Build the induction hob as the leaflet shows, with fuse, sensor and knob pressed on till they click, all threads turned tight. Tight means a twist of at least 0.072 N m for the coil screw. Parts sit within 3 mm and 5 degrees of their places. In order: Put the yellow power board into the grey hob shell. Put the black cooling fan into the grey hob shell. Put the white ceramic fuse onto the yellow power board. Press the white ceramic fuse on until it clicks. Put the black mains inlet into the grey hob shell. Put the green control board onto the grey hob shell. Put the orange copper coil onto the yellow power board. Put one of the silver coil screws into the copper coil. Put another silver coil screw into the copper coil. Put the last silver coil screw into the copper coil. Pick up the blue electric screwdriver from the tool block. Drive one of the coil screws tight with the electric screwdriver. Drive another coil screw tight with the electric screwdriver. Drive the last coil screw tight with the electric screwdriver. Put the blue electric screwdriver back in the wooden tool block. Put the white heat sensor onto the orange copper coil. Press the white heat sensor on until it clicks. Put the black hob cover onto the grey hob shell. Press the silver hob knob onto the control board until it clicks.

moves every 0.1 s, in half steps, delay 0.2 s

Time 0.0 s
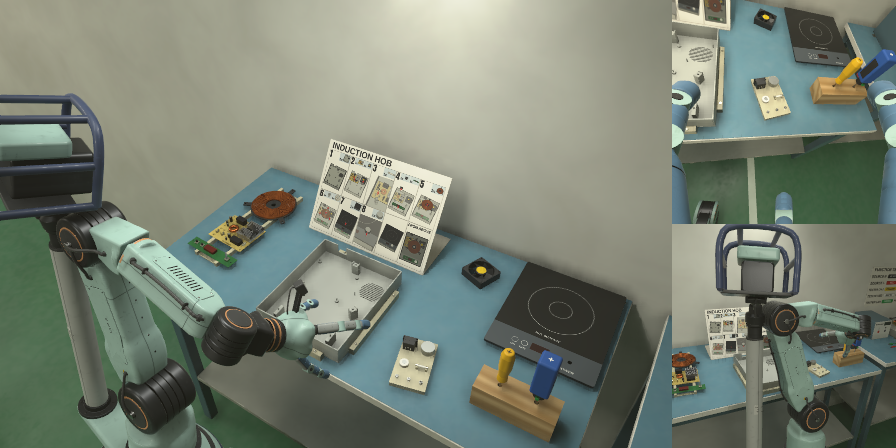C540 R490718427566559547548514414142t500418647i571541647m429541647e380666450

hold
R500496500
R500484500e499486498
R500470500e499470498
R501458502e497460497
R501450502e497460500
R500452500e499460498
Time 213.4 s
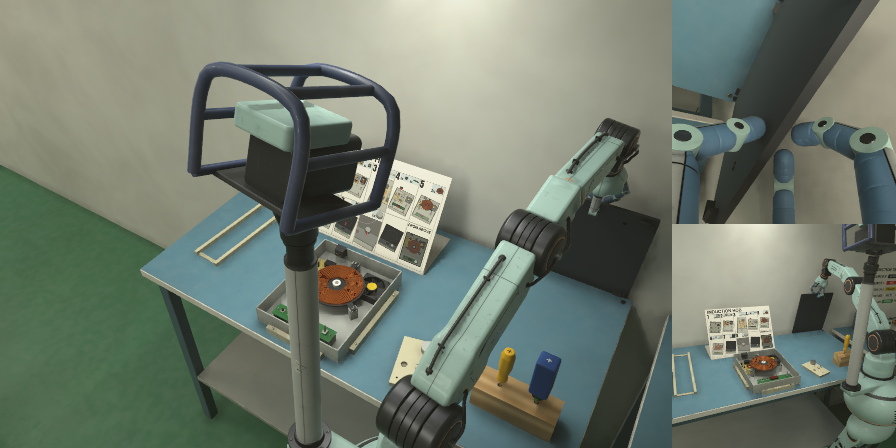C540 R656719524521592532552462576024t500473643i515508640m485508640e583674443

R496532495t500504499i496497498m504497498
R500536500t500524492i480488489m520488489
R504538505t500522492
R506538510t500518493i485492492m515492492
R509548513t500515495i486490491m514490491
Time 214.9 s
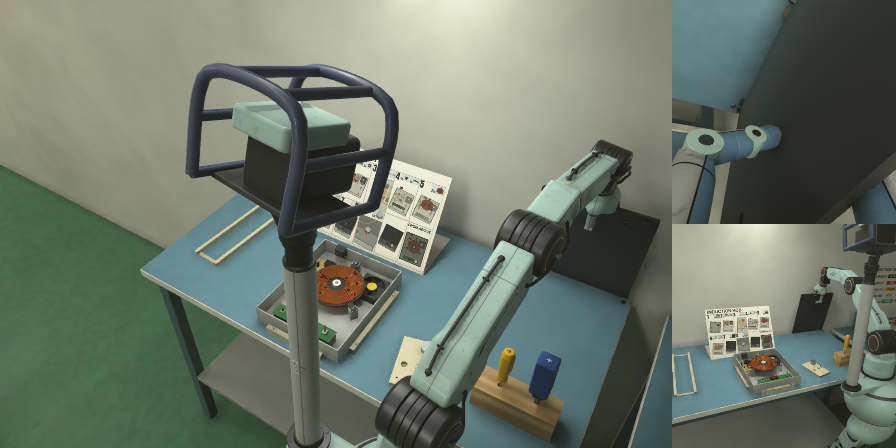C540 R656733523521593531553463576003t500489641i505507641m494507641e583673442

R490484485
R487474482
R487468482t500521488i479485482m521485482
R491476487
Rt500523486
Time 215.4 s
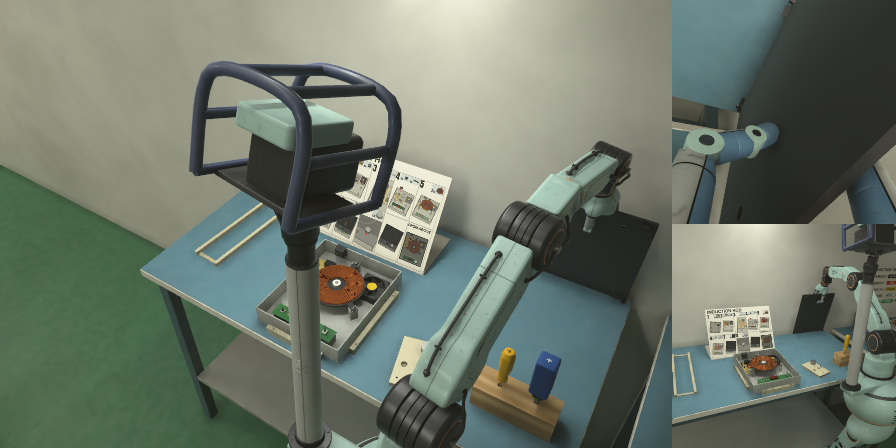C540 R653730520521593531553462576003t500486644i505505641m495505641e579665438

R499494498i479486481
hold
Rt500525484i477484478m523484478
R499496498t500526483i475483476m525483476
R499502498i475483475
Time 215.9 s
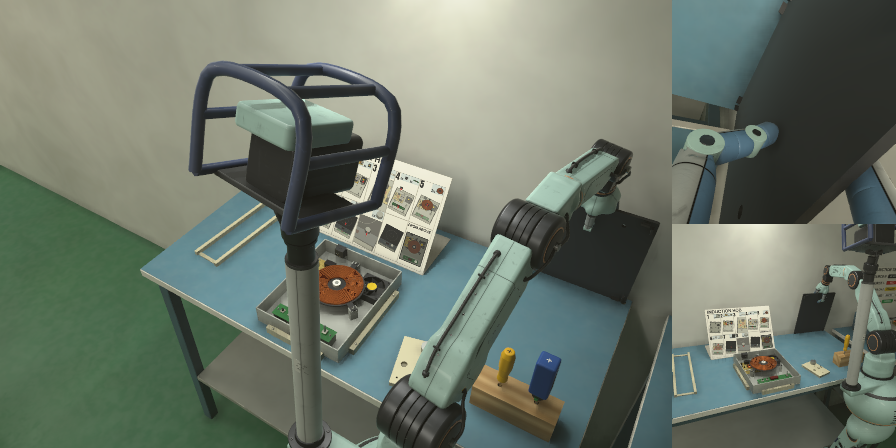C540 R653729519521593531553462576003t500486644i505505642m495505642e579664437

R499504498t500527482
R499504498t500526483i475484476
Rt500519489i483488485m517488485
Rt500504498i500498498m500498498
Rt500492502i513506504m487505504
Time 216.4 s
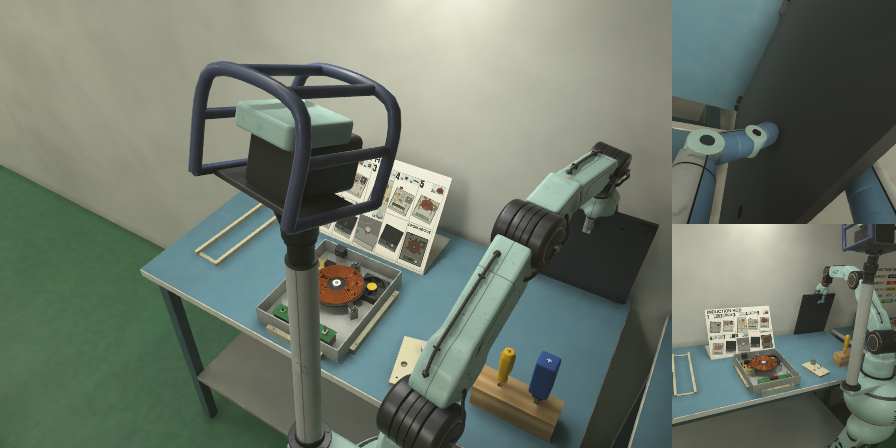C540 R653731519521593531553462576003t500486644i505505642m495505642e579664438

Rt500491503i514506505m486506505
Rt500491502i514506505m486506505
Ri506503502m494503502
Rt500498500
R500504500
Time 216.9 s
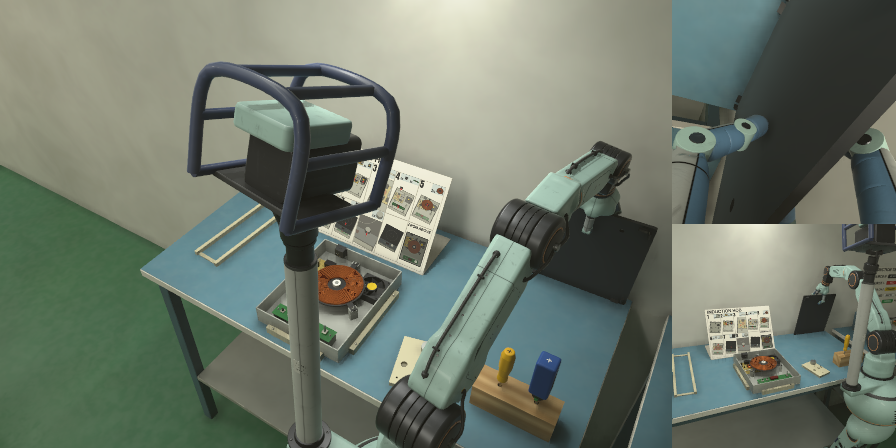C540 R653730519521592532553462576032t500474647i520511647m480511647e578664437

R501510502t500501500
R502516506500498500500t500502500
R504520507t500503499
R504520507498498501500t500504499
R504514505t500504499
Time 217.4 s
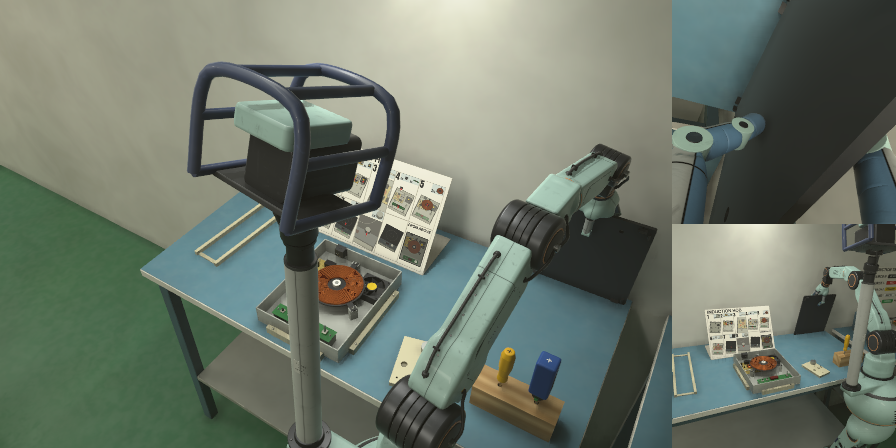C540 R653733520521592532552462576032t500474647i520512647m480511647e579665438

hold
R500500500t500503499
Rt500501500i495497500m505497500
hold
Ri495497500m505497500
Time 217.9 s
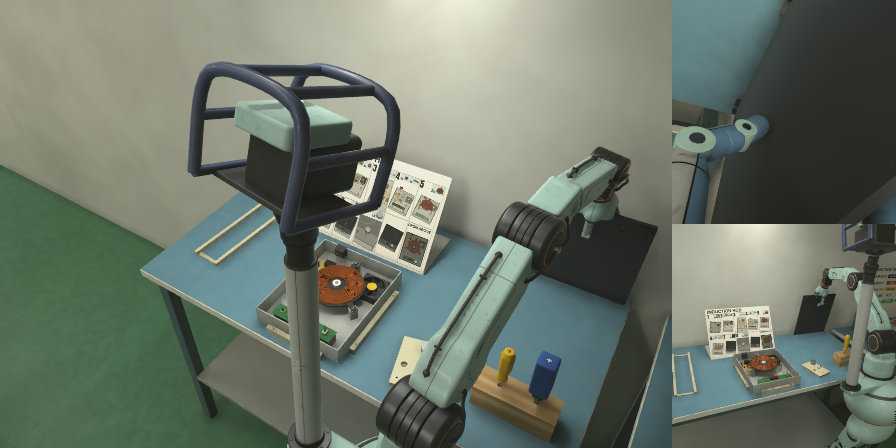C540 R654735520520593531552463577030t500477647i520512647m480511647e580667439

Rt500501500i495497500m505497500
Ri495497500m505497500
Ri495497500m505497500
Ri495497499m505497499
Rt500501499i495497499m505497499
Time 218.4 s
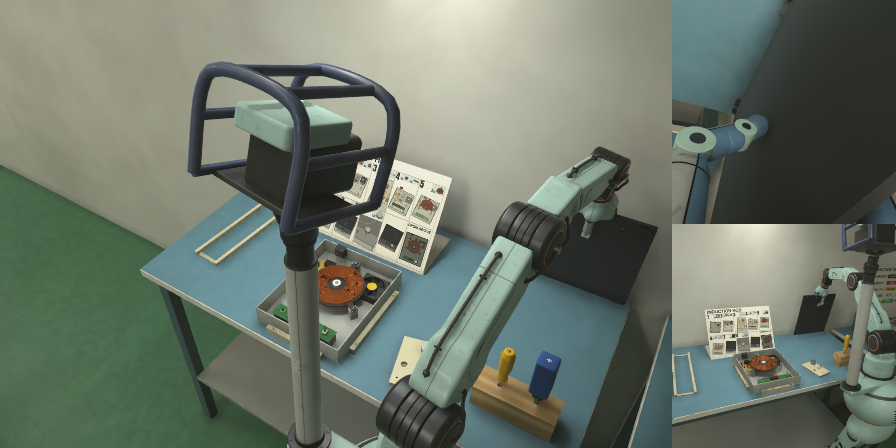C540 R654735520520593531552463577018t500476647i511507647m488506647e580666439

Ri495497500m505497500
Ri496498500m504498500
Ri499500500m501500500
Rt500510497i490494493m510495493
Rt500521490i477487481m523487481
Rt500530482i467482467m533482467
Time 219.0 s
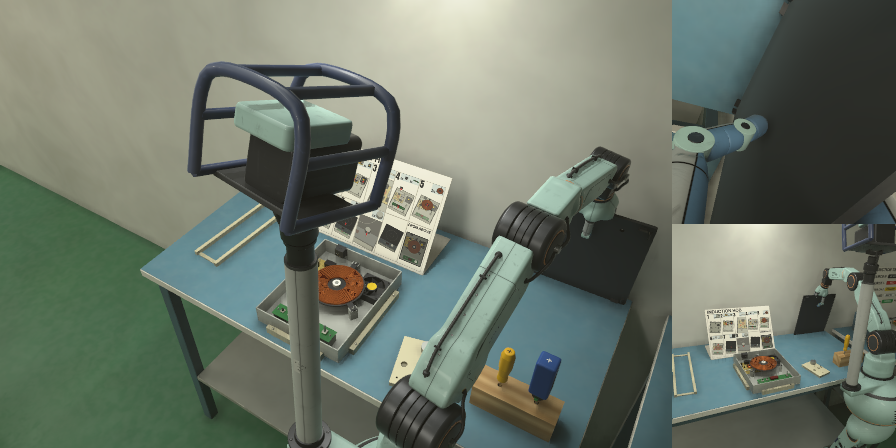C540 R654735520520593531552463577010t500476647i507504647m493503647e580666439

Rt500529482i466482465m534483465
Ri466483465
Rm534483466
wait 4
R500496500
R500494500
hold
hold
R497484497
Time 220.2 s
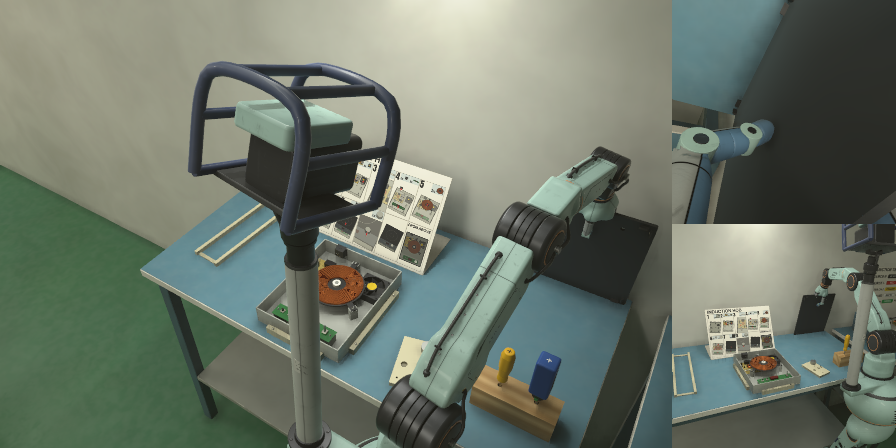C540 R654735520520593531552463577002t500482644i505500644m495500644e580667439

R495474494
R493468492
R494464490
R494466490
R495470491502500499500
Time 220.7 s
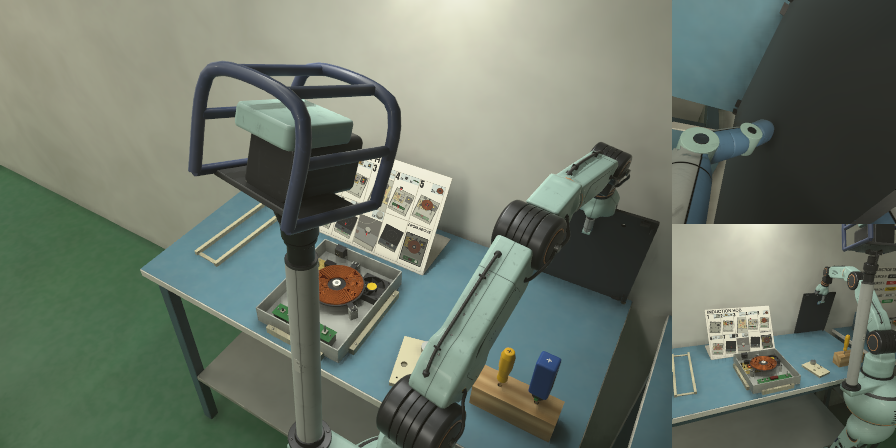C540 R653731519520593531552463577002t500482644i505500644m495500644e579665438

R496480495
hold
hold
hold
hold
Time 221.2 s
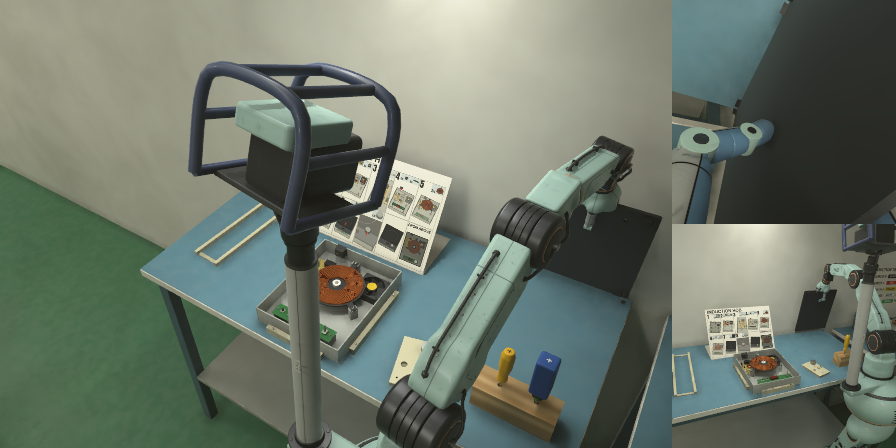C540 R652727518521593532552462577002t500482644i505500644m495500644e578663437

hold
R497496497
hold
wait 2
R495494491502502496500
R489496481505504493500
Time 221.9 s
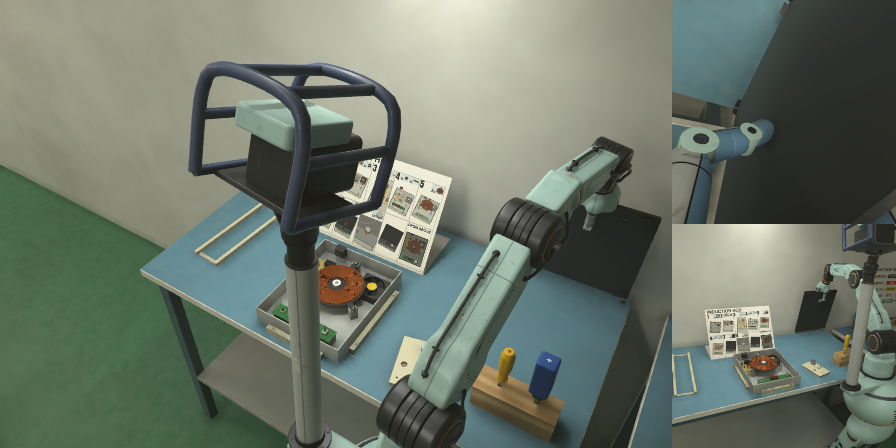C540 R652727518521593532552462577002t500482644i505500644m495500644e578663436

R475498468509506489500
R466500458515506484500
R454500453520506480500
R445502452523506478500
R439504457526504475500
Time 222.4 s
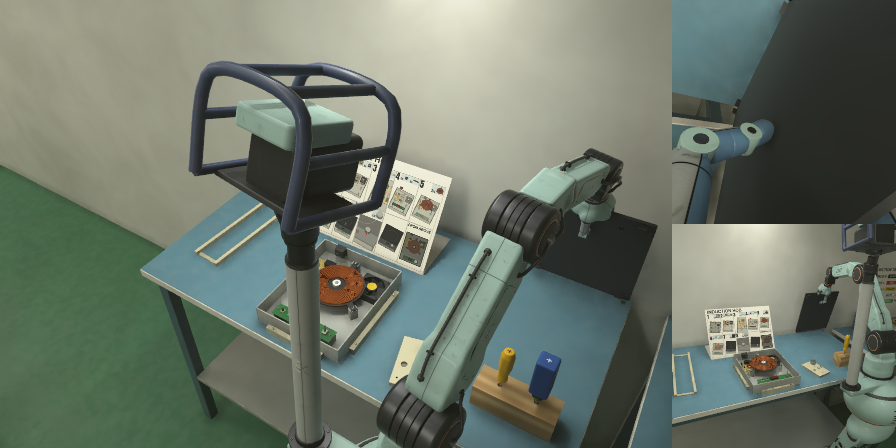C540 R648728513529588536551453572002t500482644i505500644m495500644e570652429

R439506463527502477500
R437506470529500478500
R437506475530498477500
R438504480530496477500
R435504482531494478500
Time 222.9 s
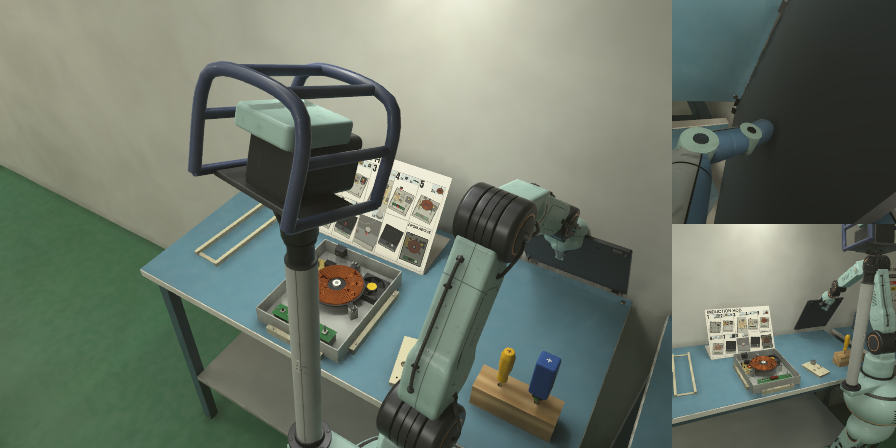C540 R632731502549568555539427555002t500482645i505500644m495500644e553637414

R434504485531494481500
R437504488533492483500
R444504490531492484500
R454504492526494488500
R468500493521496490500
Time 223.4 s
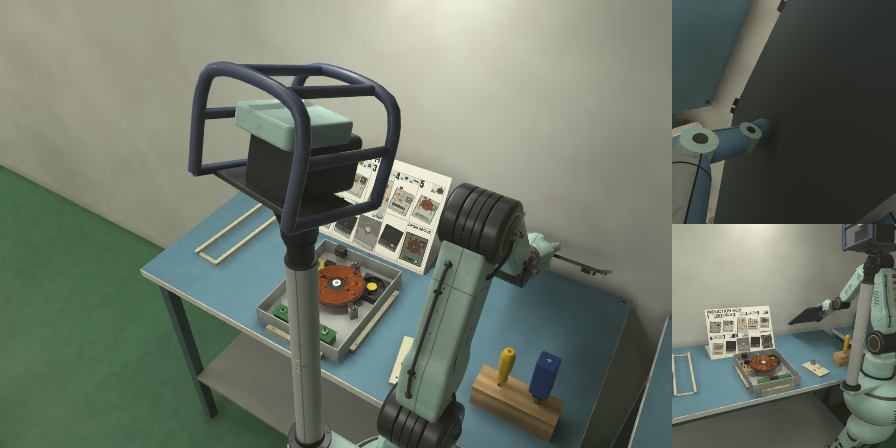C540 R615733498555542572523409535003t500481645i505499644m495499644e549636413

R480498496513496494500i466484466
R490498498
R496498498505500496500
Rt500529482
R500494500505500496500
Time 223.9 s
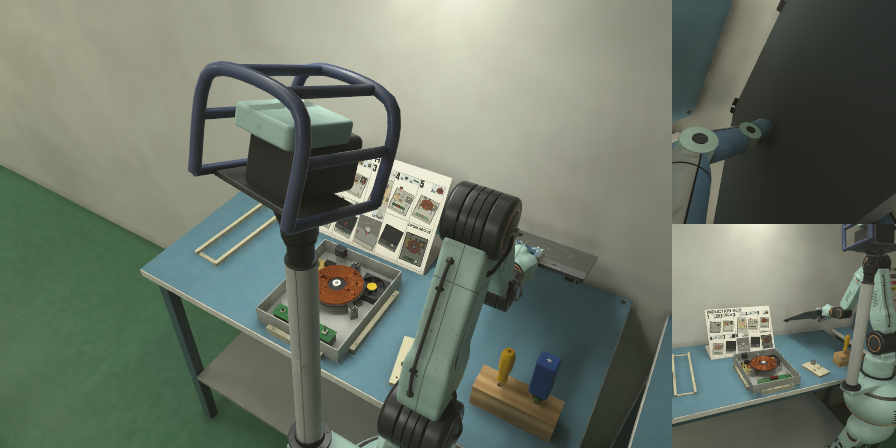C540 R608733498554532578518405526003t500481645i505499644m495499644e550636415

hold
B495502500
B486505500
R496494495 B475509500
B465513500
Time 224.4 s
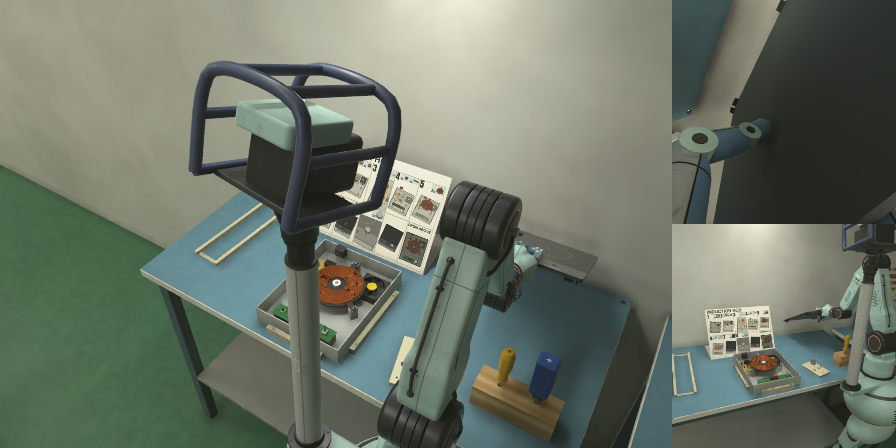C540 R608734497554532578518405526003t500481645i505499644m495499644e550637415

B457516500
B450518500
R497494497506500495500 B444520499
R497494497 B440522499
B438523500
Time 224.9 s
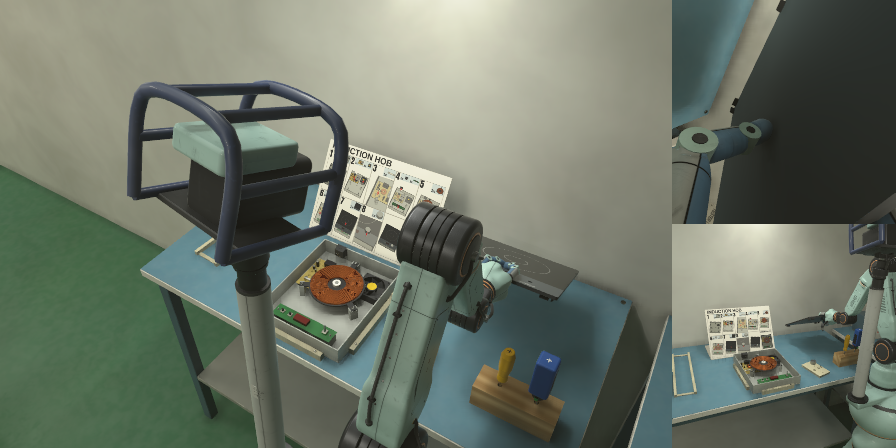C540 R586733481555531578517405526003t500481645i505499644m495499644e527637399

R497494500506500498500 B437523500
B438523500
B441522500
B445520500
B452517499
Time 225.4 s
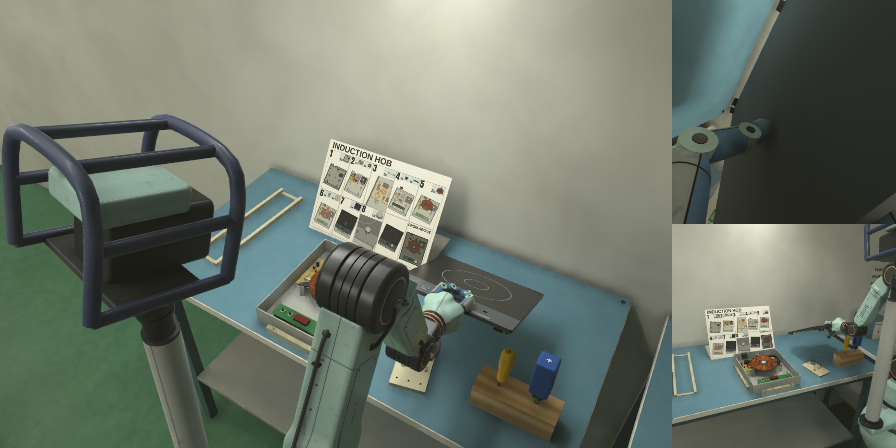C540 R559733462555530578517405525003t500481645i505499644m495499644e504637383

B459515499
B467512500
B477509500
B486505500
hold
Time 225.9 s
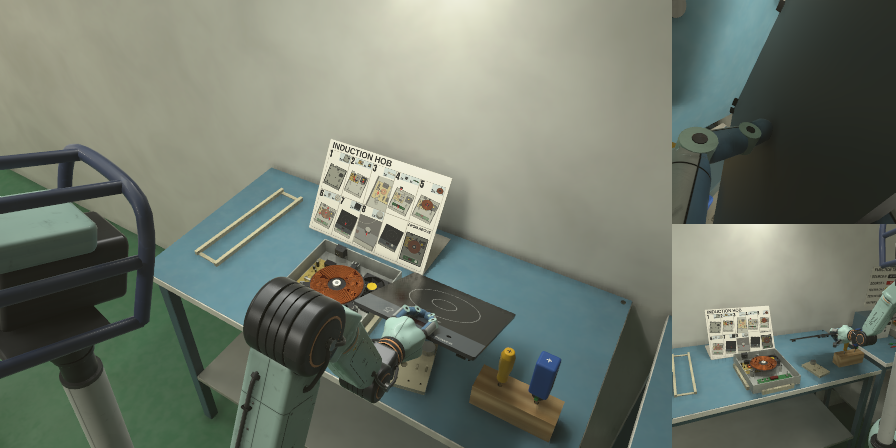C540 R538733447555530578517405525003t500481645i505499644m495499644e481637366

hold
R503498500
R499496498505500496500
hold
hold
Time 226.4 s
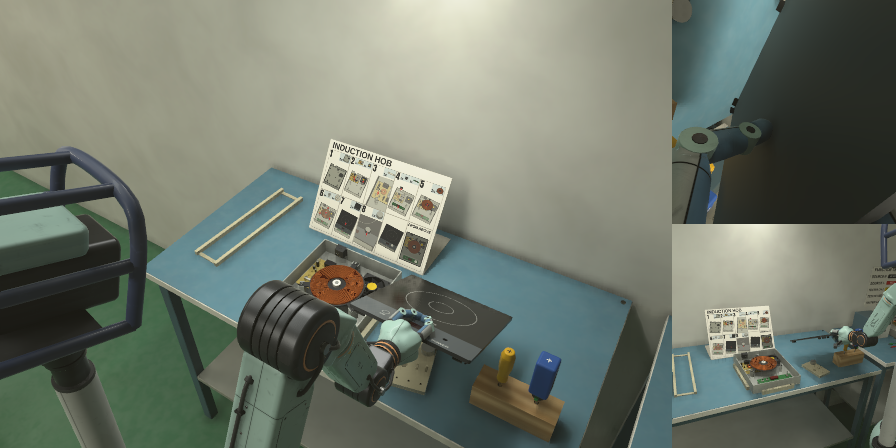C540 R538733447555530578517405525003t500481645i505499644m495499644e480637365

hold
hold
R491498505
R482500513
R469504529
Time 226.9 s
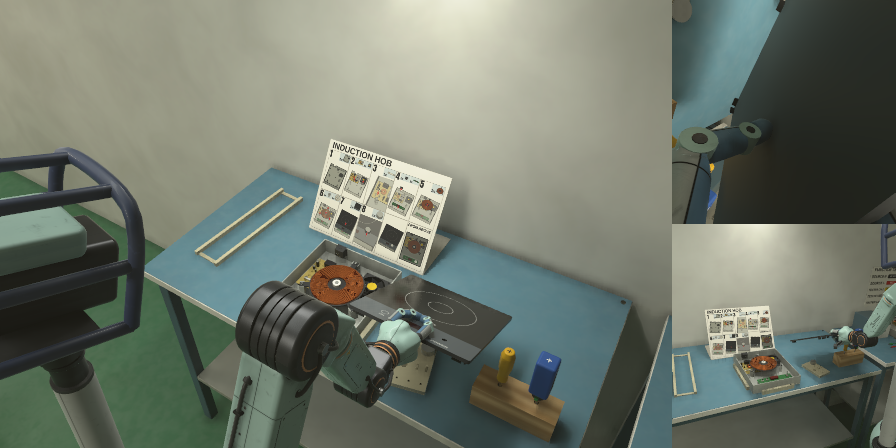C540 R538733447555530578516405525003t500481645i505499644m495499644e480637365

R456506543
R440510557
R433512566
R430512568
R428512570507498496500
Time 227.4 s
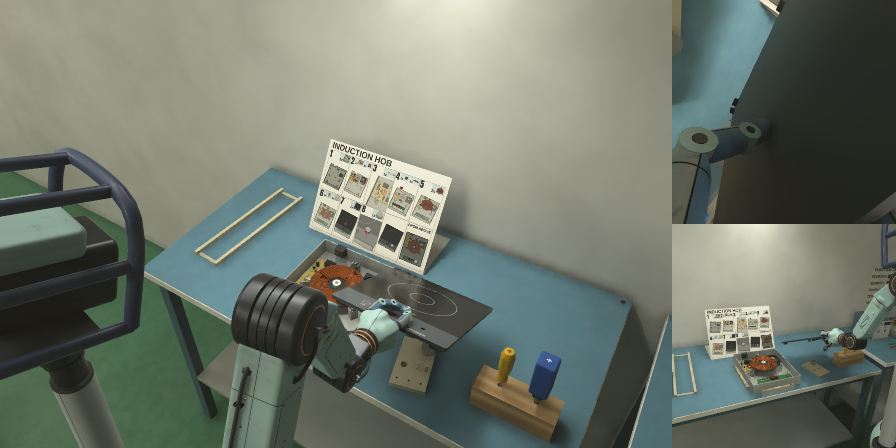C540 R526736458555530578516405525003t500481645i505499644m495499644e477639372

R427512568
R428514567
R428512570505500496500
R428512570
R428512567
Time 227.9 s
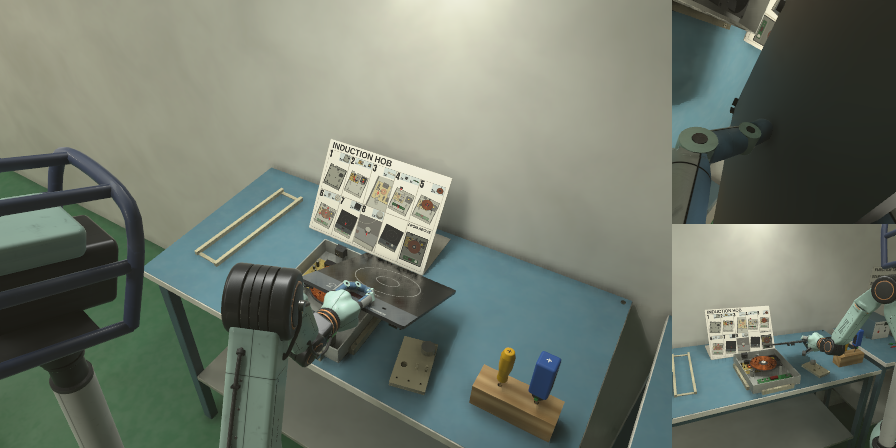C540 R506741480556528578515404524003t500481645i505499644m495499644e467647388

R428512567
R428512567506498498500
R431510567
R437508559
R448506547505500496500
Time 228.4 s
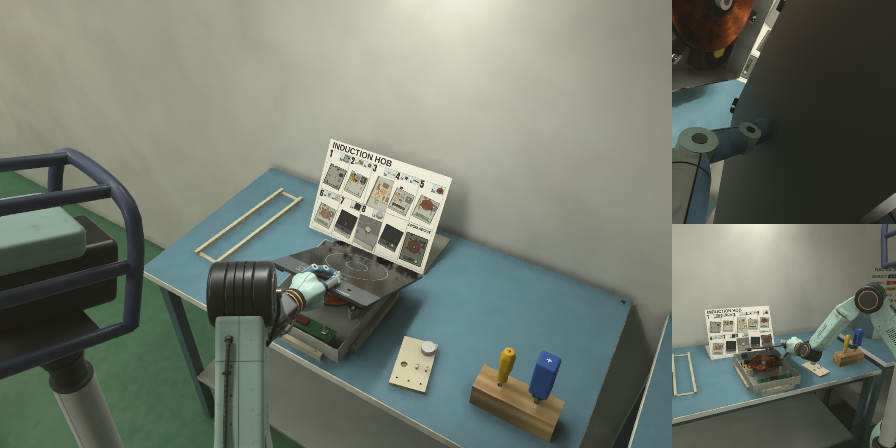C540 R489746497556528578515404524003t500481645i505499644m495499644e459655398

R465504533
R479500518
R490498506
R497496500
hold
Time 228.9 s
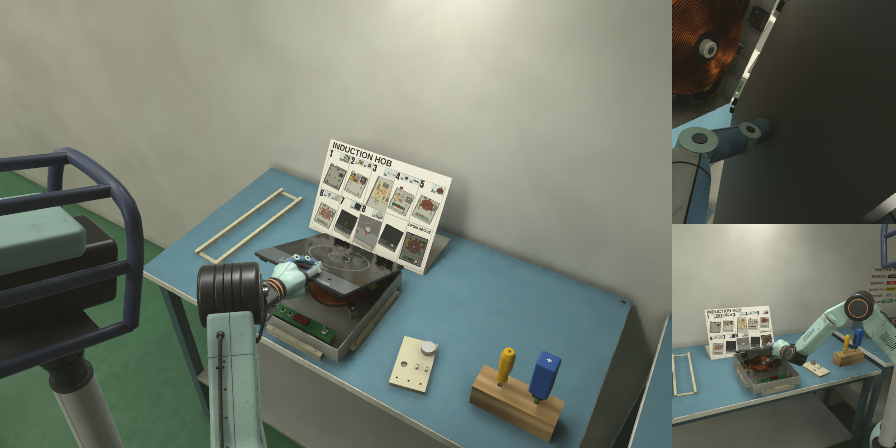C540 R479748507556528578515404523003t500481645i505499644m495499644e452662405

hold
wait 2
R500494500
hold
R502494499
hold
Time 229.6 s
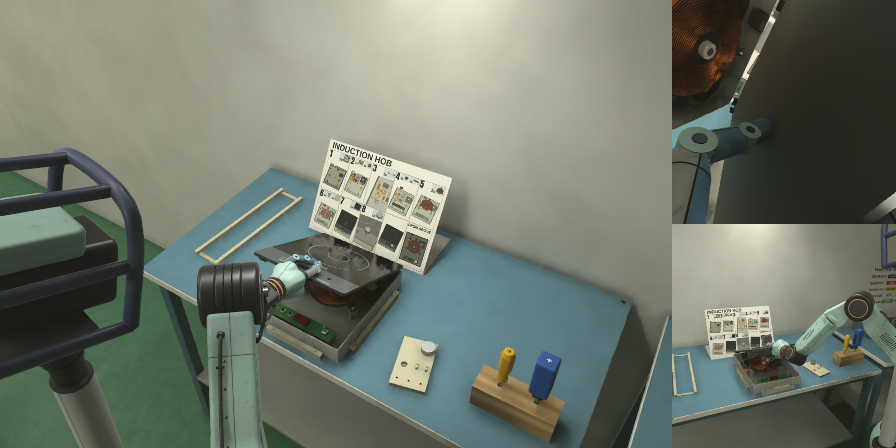C540 R479748508556528578515404523003t500481645i505499644m495499644e452662405

hold
hold
R497504500506500498500
R497514500507500496500
R497516500
R500512500
